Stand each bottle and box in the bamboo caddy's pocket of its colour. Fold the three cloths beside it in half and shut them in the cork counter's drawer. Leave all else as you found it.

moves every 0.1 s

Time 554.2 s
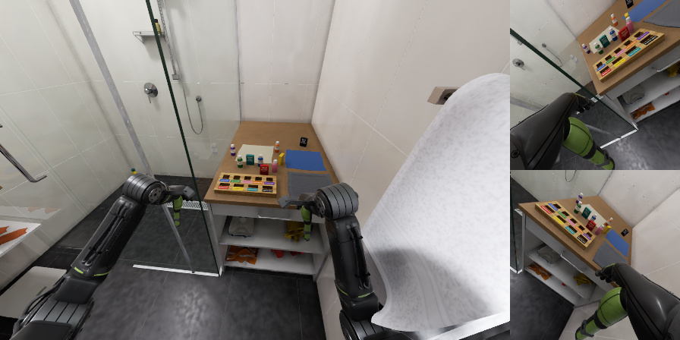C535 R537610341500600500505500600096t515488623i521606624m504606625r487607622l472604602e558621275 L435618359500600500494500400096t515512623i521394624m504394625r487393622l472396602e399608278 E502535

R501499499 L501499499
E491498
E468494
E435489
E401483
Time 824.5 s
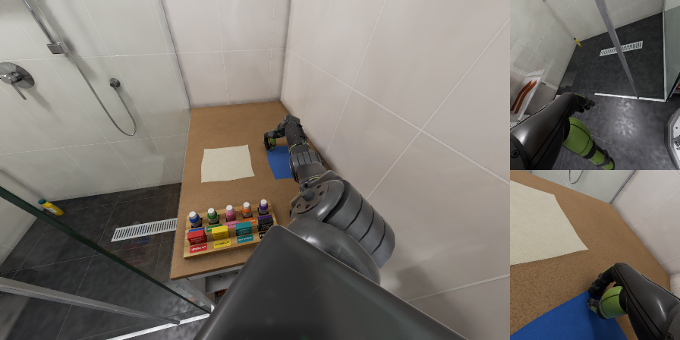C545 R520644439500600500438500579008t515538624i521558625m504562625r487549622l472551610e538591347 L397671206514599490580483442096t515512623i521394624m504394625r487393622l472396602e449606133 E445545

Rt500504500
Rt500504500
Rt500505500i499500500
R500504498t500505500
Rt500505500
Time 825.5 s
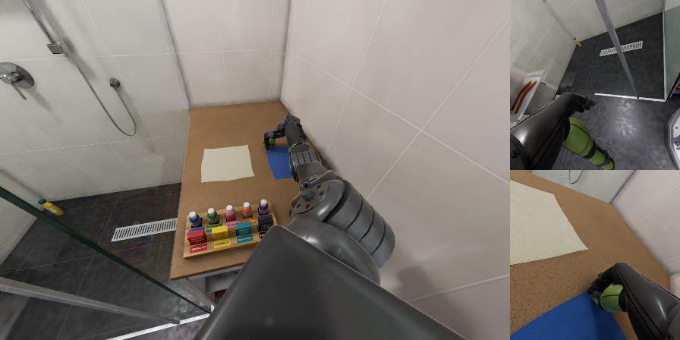C545 R520644439500600500438500579000t514554621i522557625m504558624r487555622l473556610e537591347 L397671206514599490580483442096t515512623i521394624m504394625r487393622l472396602e449606133 E445545

R500499499500500500500t505522487
hold
R500499500
Rr500499500
hold
R500498499
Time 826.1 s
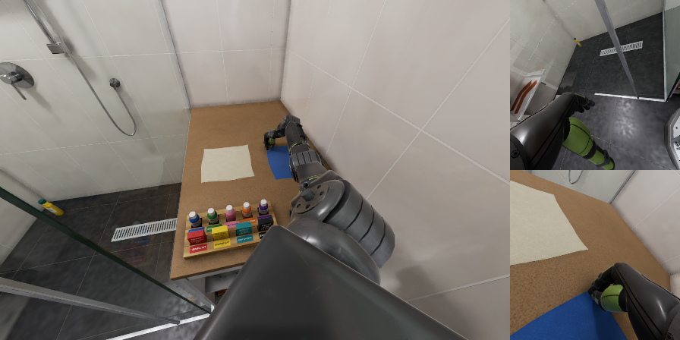C545 R520644439500600500438500579000t513554620i521557625m504558624r487554622l473557610e537591347 L397671206514599490580483442096t515512623i521394624m504394625r487393622l472396602e449606133 E445545

R500494498
R501488497501500500500
R501482494502500501500
R501480491502500501500
R501480489503502502500
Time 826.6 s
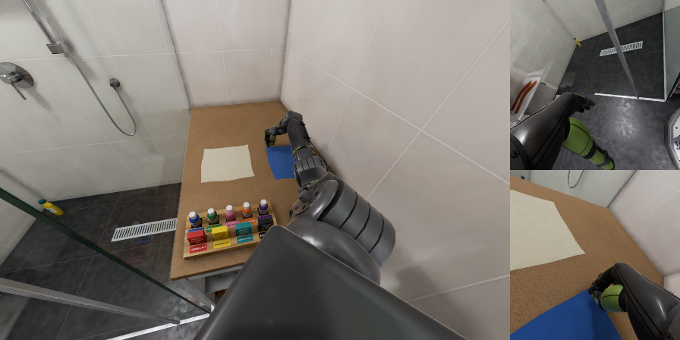C545 R521637437499600502438498579000t513554620i521557625m504558624r487554622l473557610e541594344 L397671206514599490580483442096t515512623i521394624m504394625r487393622l472396602e449606133 E445545

R502480488503505503500t505517490i499485494m501496498
R502481487503505503500t504509494i500490496m500498499
R501482487503505502500t502501498i500495498m500501500
R501486489502504502500t501493501i500499500m500503501
R501490493502503501500t501494502i500500501
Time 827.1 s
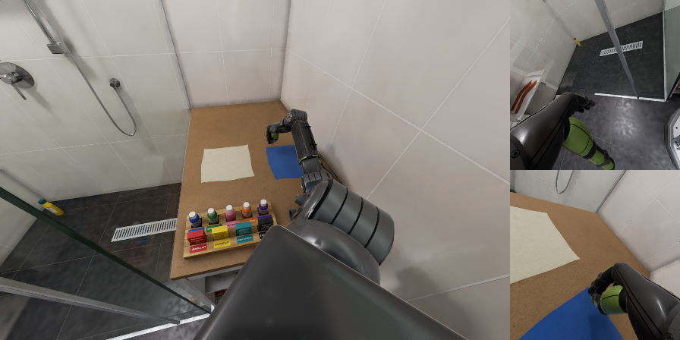C545 R522627431495599509446490584000t513549621i522557625m504560624r487554622l473557610e547602337 L397671206514599490580483442096t515512623i521394624m504394625r487393622l472396602e449606133 E445545

R500495496
Rt501494502i500496501m500497501r500497500l500496500
Ri500495500
Ri499495499m500495500
R500499500t500488501i499506499m500503500r500511500l500510500
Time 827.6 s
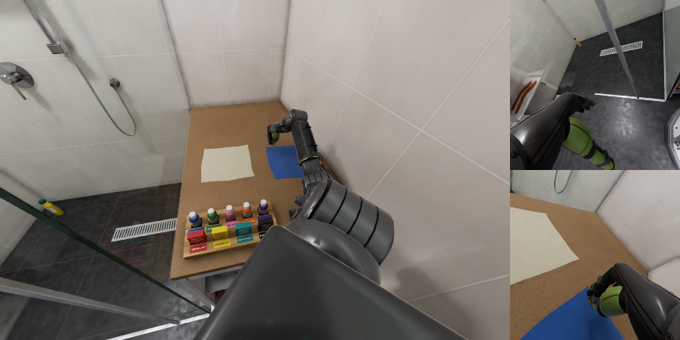C545 R522627430495599509447490584000t514542623i522553626m504557625r487551622l473553610e547603336 L397671206514599490580483442096t515512623i521394624m504394625r487393622l472396602e449606133 E445545

R500503501499503500500t500477501i501521500m500516500r500525501l500522500
R500507503498506500500t501475501i499525500m500521500r500528500l499522500
R499512504497508499500i499519499r501517499l500514500
R499515505497510498500l500510499
R500516506497512498500t500497500
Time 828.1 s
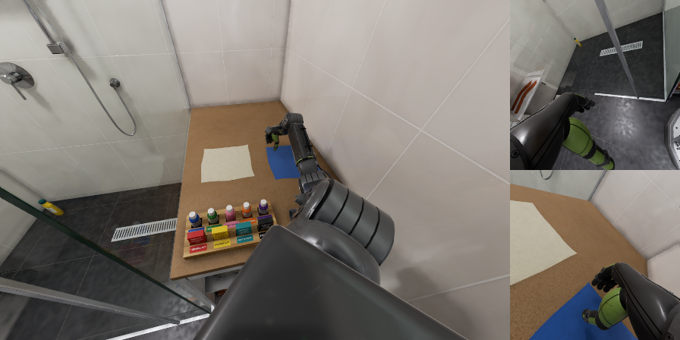C545 R522633433497600504459495591049t515515625i521579625m504579625r488580622l472580610e545603337 L397671206514599490580483442096t515512623i521394624m504394625r487393622l472396602e449606133 E445545

R500516505497511498500m500501500
R499516504498507499500
R499515503499504499500
R500511503
R500507501500500500500
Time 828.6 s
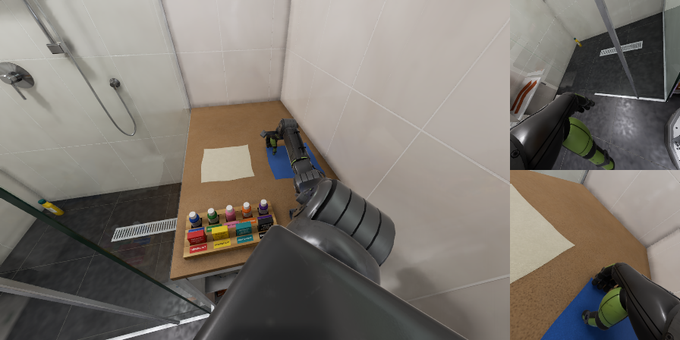C545 R522642435499600501469498595050t515514625i521580625m504579625r488580622l472582609e541603338 L397671206514599490580483442096t515512623i521394624m504394625r487393622l472396602e449606133 E445545

hold
hold
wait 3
R499499500
R499501500
R500501499
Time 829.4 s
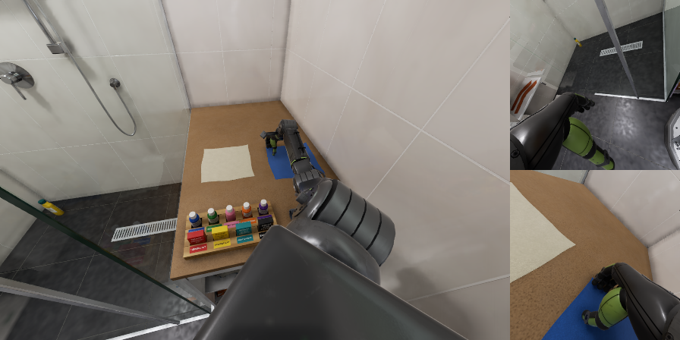C545 R522643435499600501468499595050t515514625i521580625m504579625r488580622l472582609e541603338 L397671206514599490580483442096t515512623i521394624m504394625r487393622l472396602e449606133 E445545

R500502499
R500502500
R499502499
R499503499
hold
